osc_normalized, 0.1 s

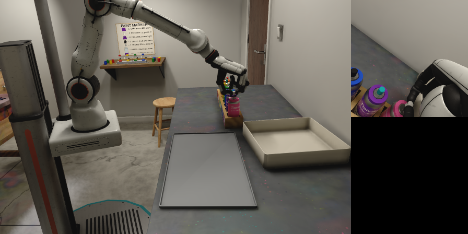R 696 -161 146, 9 -3 -100, 94 -33 9, 0, tips 25 51 154, 26 81 157, 9 64 89, -14 61 80, -31 59 72. Base. Camera 141 -1244 517, 23 90 -36, 96 -27 -6

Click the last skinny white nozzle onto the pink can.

[-0.004, -0.008, 0.001, 0.000, 0.000, 0.000, 1.00, 0.000, 0.000, 0.000, 0.000, 0.000, 0.000, 0.000, 0.000, 0.000, 0.000, 0.000, 0.000, 0.000, 0.000, 0.000, 0.000, 0.000, 0.000]
